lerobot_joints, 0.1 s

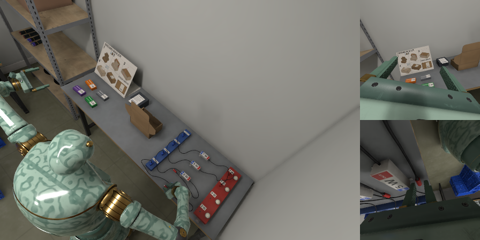R joints 18 69 -47 95 117 -51 -62, 373 -339 25, 17 56 -81, -96 29 0, 21. L joints -4 125 -62 87 51 91 169, 391 631 404, 95 -29 -7, -30 -86 -41, 110. Torso joints 388. Base. Camera -87 -441 1394, 58 18 -80, 50 -85 17
{"right_j1.pos": 18.1, "right_j2.pos": 68.9, "right_j3.pos": -47.4, "right_j4.pos": 94.5, "right_j5.pos": 117.2, "right_j6.pos": -51.1, "right_j7.pos": -62.2, "right_grip.pos": 19, "left_j1.pos": -4.2, "left_j2.pos": 124.6, "left_j3.pos": -61.9, "left_j4.pos": 87.1, "left_j5.pos": 50.6, "left_j6.pos": 91.2, "left_j7.pos": 168.6, "left_grip.pos": 100, "t1.pos": 388.2, "forward.pos": 0.0, "left.pos": 0.0, "turn_left.pos": 0.0}

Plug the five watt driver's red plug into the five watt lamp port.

{"right_j1.pos": 17.7, "right_j2.pos": 68.2, "right_j3.pos": -47.5, "right_j4.pos": 93.7, "right_j5.pos": 116.3, "right_j6.pos": -50.4, "right_j7.pos": -63.0, "right_grip.pos": 19, "left_j1.pos": -4.2, "left_j2.pos": 124.6, "left_j3.pos": -61.9, "left_j4.pos": 87.1, "left_j5.pos": 50.6, "left_j6.pos": 91.2, "left_j7.pos": 168.6, "left_grip.pos": 100, "t1.pos": 388.2, "forward.pos": 0.2, "left.pos": 0.0, "turn_left.pos": 0.0}
